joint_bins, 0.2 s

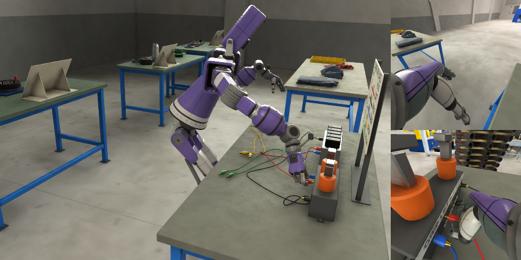R joints 113 80 -116 80 -133 53 -38, 474 -640 38, 48 -3 -88, -24 -96 -10, 3, tips 18 34 106, 19 58 107, 7 45 63, -10 43 55. L joints 23 40 36 128 44 -91 54, 438 412 179, 35 -35 -87, -71 -70 0, 96, tips 15 12 123, 21 -106 124, 4 -106 125, -13 -107 122. Torso joints 413. Base. Camera 161 -1958 739, -12 93 -35, 99 13 3

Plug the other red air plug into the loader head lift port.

128 128 128 128 128 128 128 0 128 128 128 128 128 128 128 128 128 128 128 128 128 128 128 128 128 128 128 255 128 128 128 128 128 128 128 128 128 128 128 128 128 128 128 128
